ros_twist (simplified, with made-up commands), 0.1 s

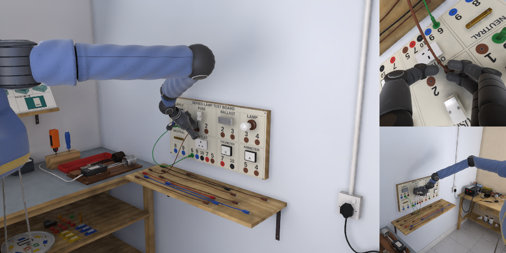R 1012 -467 1078, 74 -27 -62, 64 57 52, 15, tips 0 -20 159, 15 18 160, -15 18 160. Base. Camera -831 -1059 1577, 92 31 -24, 32 -95 -1

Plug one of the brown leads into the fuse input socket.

twist: {linear: {x: 0.004, y: 0.004, z: -0.003}, angular: {x: 0.00, y: 0.00, z: 0.00}}
gripper: {position: 0.013}
thumb: {thumb_x: 0.000, thumb_y: 0.023, thumb_z: -0.005}
index: {index_x: 0.000, index_y: -0.024, index_z: -0.005}
middle: {middle_x: 0.000, middle_y: -0.023, middle_z: -0.005}
cmd_vel: {linear: {x: 0.000, y: 0.000}, angular: {z: 0.00}}
